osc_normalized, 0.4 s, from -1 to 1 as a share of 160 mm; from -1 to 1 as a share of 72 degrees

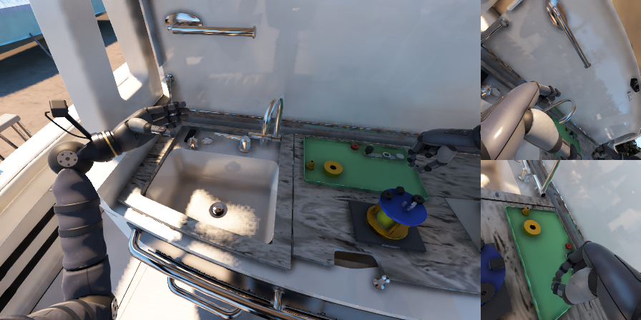R 568 -406 126, 1 -1 -100, 81 58 0, 1, tips 15 35 124, 16 58 125, 6 45 63, -10 42 56, -22 41 51. L 519 204 256, 14 -99 7, -99 -13 7, 96, tips 15 12 123, 21 -106 124, 4 -106 125, -13 -107 122, -28 -104 102. Base. Camera 130 10 542, 69 9 -72, 12 -99 0

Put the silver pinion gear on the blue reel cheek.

[-0.329, 0.192, 0.123, -0.001, 0.000, 0.377, 1.00, 0.000, 0.000, 0.000, 0.000, 0.000, 0.000, 0.000, 0.000, 0.000, 0.000, 0.000, 0.000, 0.000, 0.000, 0.000, 0.000, 0.000, 0.000, 0.000, 0.000, 0.000, -1.00, 0.000, 0.000, 0.000, 0.000, 0.000, 0.000, 0.000, 0.000, 0.000, 0.000, 0.000, 0.000, 0.000, 0.000, 0.000, 0.000, 0.000, 0.000]
